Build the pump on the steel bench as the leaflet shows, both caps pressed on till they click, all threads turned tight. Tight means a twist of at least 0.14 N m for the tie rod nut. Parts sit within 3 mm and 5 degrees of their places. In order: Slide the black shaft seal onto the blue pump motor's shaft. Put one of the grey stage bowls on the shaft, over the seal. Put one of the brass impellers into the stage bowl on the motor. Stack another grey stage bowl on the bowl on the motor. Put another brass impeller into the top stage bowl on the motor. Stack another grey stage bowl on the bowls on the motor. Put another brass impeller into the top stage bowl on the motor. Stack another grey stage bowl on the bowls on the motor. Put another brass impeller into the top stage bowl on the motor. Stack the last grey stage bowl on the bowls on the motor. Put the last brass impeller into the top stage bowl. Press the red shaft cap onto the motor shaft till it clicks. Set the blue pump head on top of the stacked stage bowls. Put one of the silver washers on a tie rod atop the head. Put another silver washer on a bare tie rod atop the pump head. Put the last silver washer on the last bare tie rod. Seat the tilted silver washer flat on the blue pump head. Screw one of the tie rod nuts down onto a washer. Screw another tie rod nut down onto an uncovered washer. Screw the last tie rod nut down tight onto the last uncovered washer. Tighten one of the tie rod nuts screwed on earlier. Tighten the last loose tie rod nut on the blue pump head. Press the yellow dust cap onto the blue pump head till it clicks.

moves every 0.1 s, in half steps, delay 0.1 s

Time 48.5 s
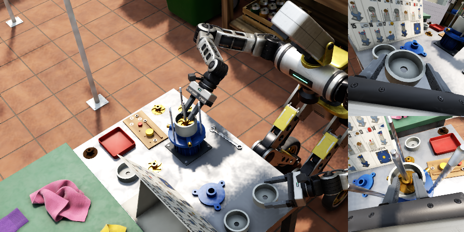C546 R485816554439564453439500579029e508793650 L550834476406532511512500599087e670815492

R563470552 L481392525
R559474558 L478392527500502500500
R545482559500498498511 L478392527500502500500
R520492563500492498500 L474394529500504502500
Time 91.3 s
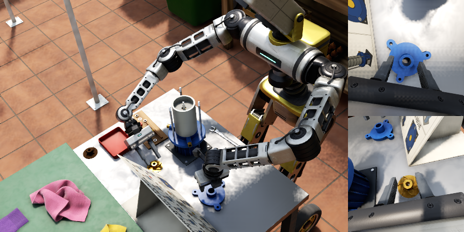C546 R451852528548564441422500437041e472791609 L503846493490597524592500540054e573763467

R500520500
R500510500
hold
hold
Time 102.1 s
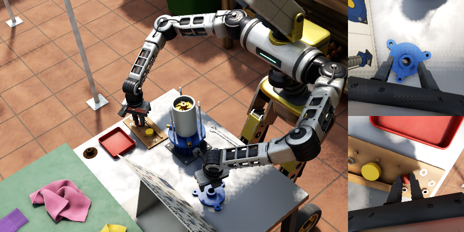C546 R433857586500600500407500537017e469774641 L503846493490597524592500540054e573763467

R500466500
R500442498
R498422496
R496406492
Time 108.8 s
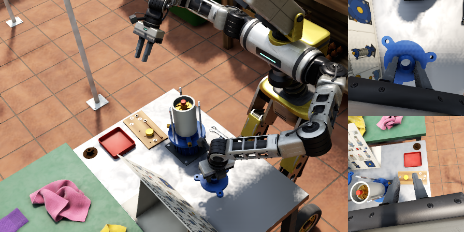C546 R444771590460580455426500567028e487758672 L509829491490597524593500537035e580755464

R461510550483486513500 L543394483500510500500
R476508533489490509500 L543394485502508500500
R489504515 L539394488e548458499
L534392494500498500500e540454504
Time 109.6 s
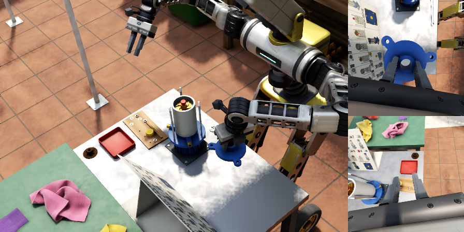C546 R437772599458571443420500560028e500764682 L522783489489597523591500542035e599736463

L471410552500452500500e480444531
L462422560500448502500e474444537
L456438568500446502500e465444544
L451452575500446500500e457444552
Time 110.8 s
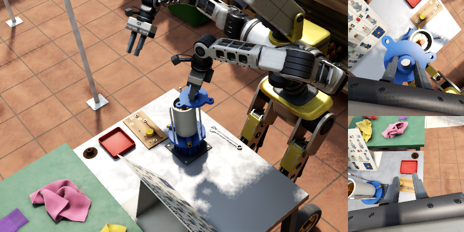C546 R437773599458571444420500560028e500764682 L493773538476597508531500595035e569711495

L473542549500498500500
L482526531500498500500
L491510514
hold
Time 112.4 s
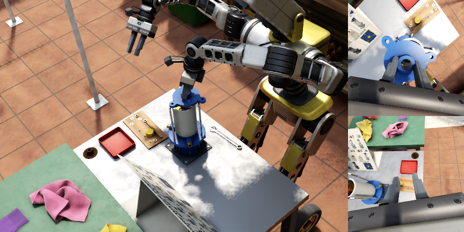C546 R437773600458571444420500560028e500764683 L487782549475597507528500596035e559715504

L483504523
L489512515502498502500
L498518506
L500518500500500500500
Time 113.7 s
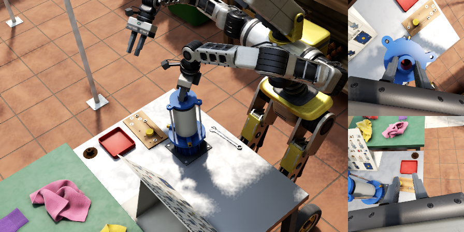C546 R437773600458571444420500560028e500764683 L484789553475597507526500597035e554718508

L502512498
L500508500
L500508500
hold
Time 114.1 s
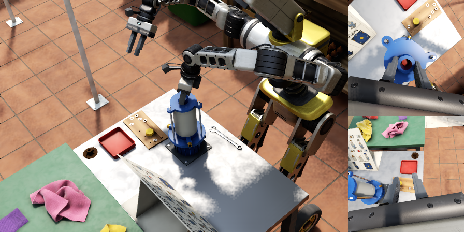C546 R437773600458571444420500560028e500764683 L484793553475597507526500596035e553719507

hold
L500500498
L500496498
L500500498
L500502498
L500504498
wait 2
L500500498
L500496498
L500500498e502494506
L500502498
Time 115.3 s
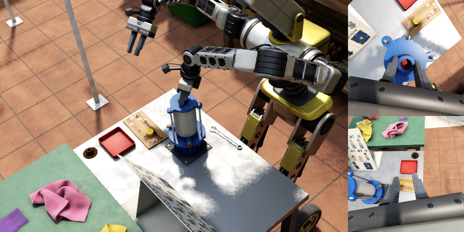C546 R437773600458571444420500560028e500764683 L484793553475597507526500596035e553719507

L500504498
hold
hold
L500500498
L500496498
L500500498
L500502498
L500504498
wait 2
R494512498506500494494 L500504498500500500515
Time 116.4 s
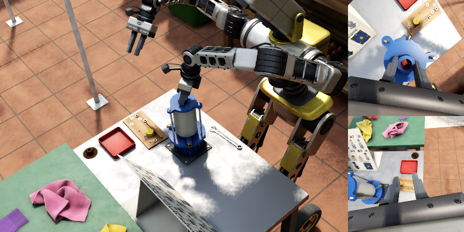C546 R437773600458571444420500560028e500764683 L484793553475597507526500597035e553719508

R490526493515500489500
R483546491523502481500
R477566491531504478500 L500496500
R475584488531504476500 L500482500
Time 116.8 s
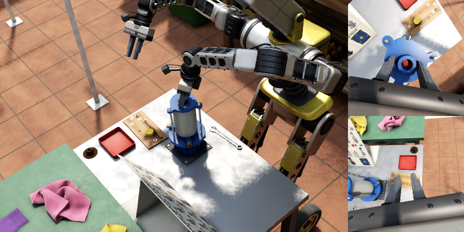C546 R435778599464579451420500560022e495762679 L484793552475597507526500597050e553719508

R475594488529506478500 L500466500
R479598491521506485500 L504446498
R480600493513506491500 L511432491
R482600495506506494500 L523430475
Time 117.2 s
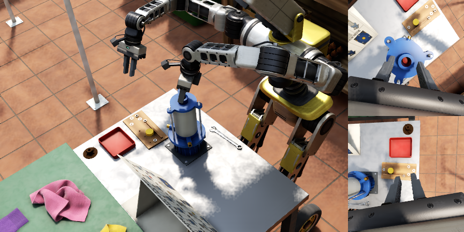C546 R429798596476592470422500563022e484760670 L484786552475597507526500597050e555717507

R484600495506506496500e485504483 L535440458e523484483
R486600497508504494500 L547450443e559474455
R486596499511504491500 L558460429
R490602503517506485500e469518454 L565478422500500500500e540486464
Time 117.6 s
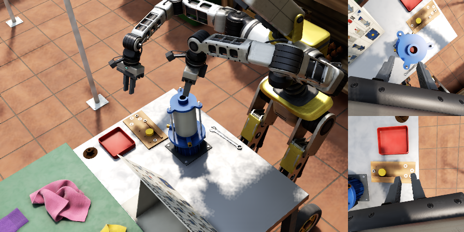C546 R425820595479595477425500566022e480761665 L491773544475597507526500597050e565711501

R490600505519506483500 L567500420e572498436
R489592509521504481500 L567510418
R492578508521502481500 L567516418
R496558506517502485500 L563524418
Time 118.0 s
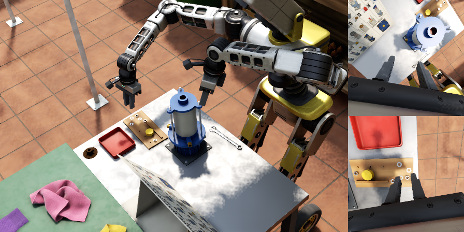C546 R423839596490599489427500569022e473765653 L504770529475596507526500597050e581710486

R496538506511502491500 L561528419
R498516504 L558528425e571528458
R500504500502500498500 L552526433e564526468
L539520450
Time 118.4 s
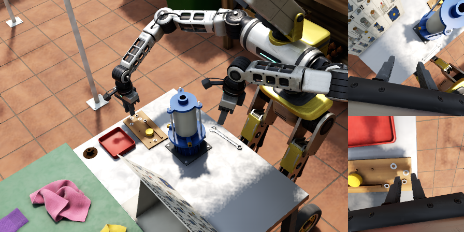C546 R422850598500600500428500570022e470768645 L517776511475596507526500596050e598716475

L524512467
L511506485
hold
hold
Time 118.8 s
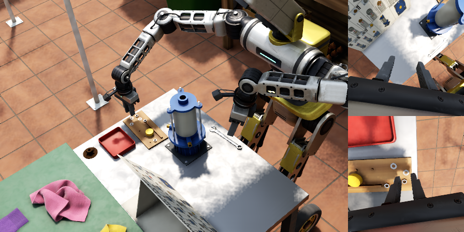C546 R422850597500600500428500570022e470768644 L525779501475596507526500596050e605720471

hold
hold
R500516500
R500530502
R502534500
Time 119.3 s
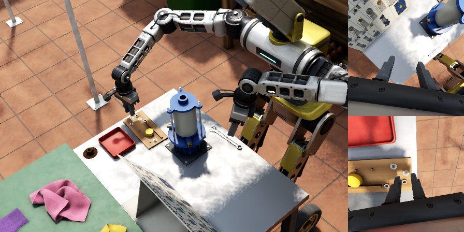C546 R422852598500600500428500570022e470769644 L525779501475597507526500597050e605720471

R502528500
R500522500
R500516500
R500508500
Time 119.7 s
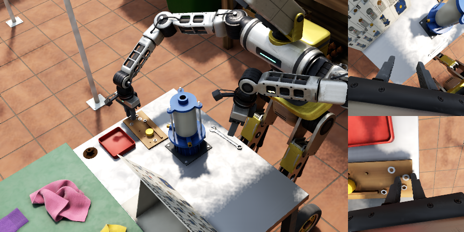C546 R423858598500600500428500570022e469771642 L525779501475597507526500597050e605720471

hold
R500502500500500500497
hold
R500502500500500500497
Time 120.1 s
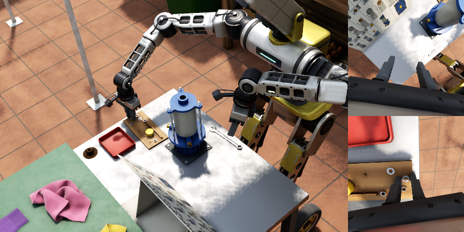C546 R422859598500600500428500570019e469772642 L525779501475597507526500597050e605720471

hold
R500502500500500500497
hold
R500502500500500500497
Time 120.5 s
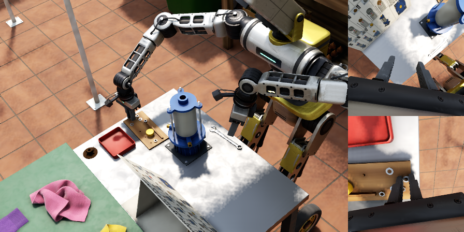C546 R422859598500600500428500570014e469772642 L525779501475597507526500597050e605720471

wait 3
R500498500
R500484500
R500464500
R498434496
R498412492
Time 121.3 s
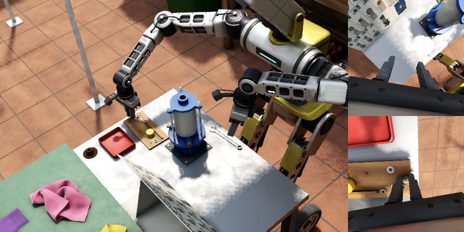C546 R422855598500600500428500570014e469770643 L525780501475597507526500597050e605720471

R497400484
R495396476
R494396468
R496396462
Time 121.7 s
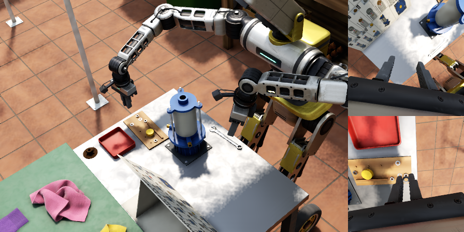C546 R422834594500600500428500570014e470764646 L525779501475597507526500597050e605720471

R502400458
R511402453
R521410445
R532416438e496462466
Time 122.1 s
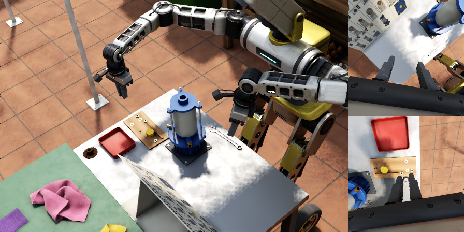C546 R422812585500600500428500570014e468757641 L525779501475597507526500597050e605720471

R542426434
R550434431
R558440429
R564446430
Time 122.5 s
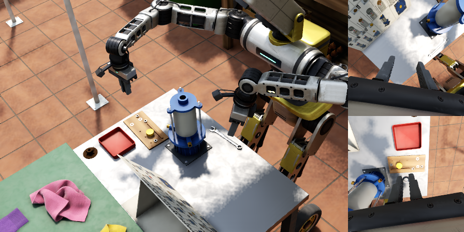C546 R431795571500600500428500570014e467750633 L525779501475597507526500597050e605720471

R572456430
R580466435
R588476441
R593486447e504478466
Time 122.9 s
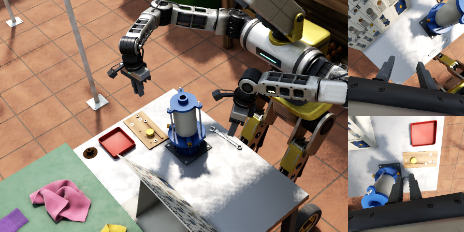C546 R444786557500600500428500570014e467745623 L525779501475597507526500597050e605720471

R593496453
R586504463
R566508474
R543506485
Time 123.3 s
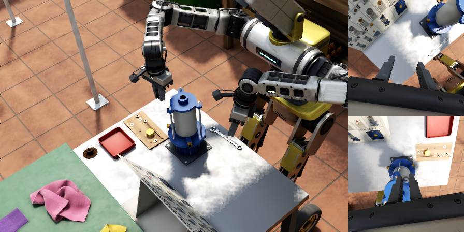C546 R464784546499600500428499570014e468741616 L525779501475597507526500597050e605720471

R522504493
hold
hold
R498500500
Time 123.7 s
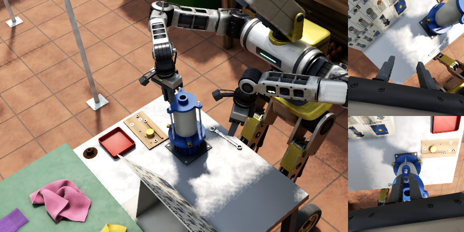C546 R472785543500600500428500570014e468741615 L525780501475597507526500597050e605720471

hold
hold
R496514498
R492528496
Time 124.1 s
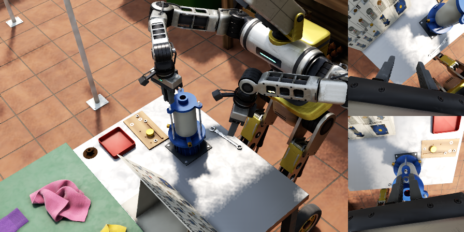C546 R472785543500600500428500570014e468741615 L525779501475597507526500597050e605720471

R494532496
R498528498
R500522500
R500518500
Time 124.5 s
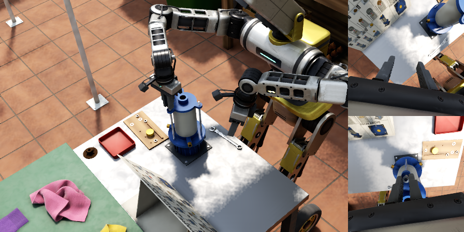C546 R471791543500600500428500570014e467744614 L525779501475597507526500597050e605720471

R500516500
R500520500
R500520500
hold
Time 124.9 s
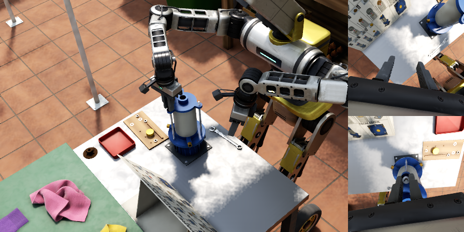C546 R471793543500600500428500570015e467745614 L525779501475597507526500597050e605720471

hold
hold
R498510500500500500510
R498508500500500500508
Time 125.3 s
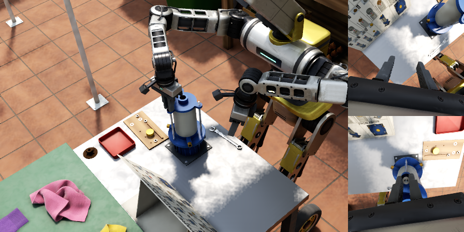C546 R471794543500600500428500570017e467745614 L525779501475597507526500597050e605720471

hold
hold
hold
hold
R500492500
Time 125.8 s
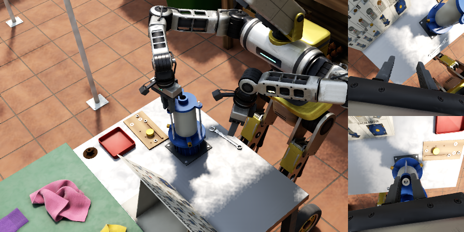C546 R471795543500600500428500570022e467746615 L525779501475597507526500597050e605720471

R500476500
R498458500
R494448504500498500500
R483452513500494500500
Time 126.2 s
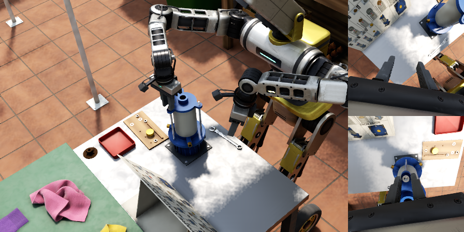C546 R471790543500600500428500570022e467744614 L525779501475597507526500597050e605720471

R467470524500490500500
R448490539500484500500 L500500500
R431506552500476500500
R426524560500468500500e497518550
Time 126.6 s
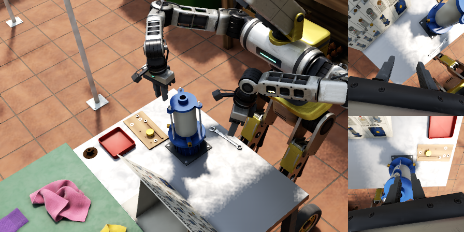C546 R464783548500600500423500564022e468742619 L525779501475597507526500597050e605720471

R430542564502462500500e499524554
R440556565502458502500e501530556
R450568563500456500500
R456574564500454500500
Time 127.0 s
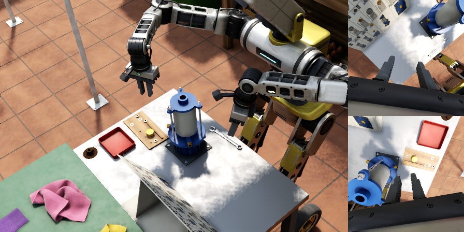C546 R449791562500600500409500541022e467748630 L525779501475597507526500597050e605720471

R458578562500456500500
R461580558500460500500
R465584556500462502500
R471588552500466502500
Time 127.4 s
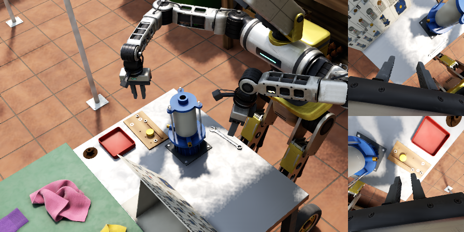C546 R440808575500600500400500509022e468756641 L525779501475597507526500597050e605720471

R477590549500470500500
R479592547500476500500
R485596545500480500500
R488594541500482500500e507522514
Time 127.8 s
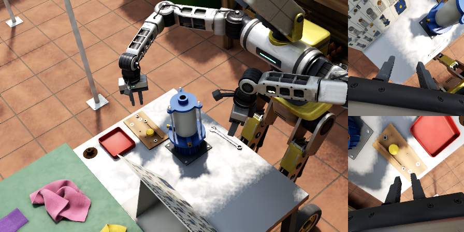C546 R434828586500600500401500487022e470763647 L525779501475597507526500597050e605720471

R490588535500484500500e504516506
R492572530500488502500
R497552520500492502500
R497528512498496500500
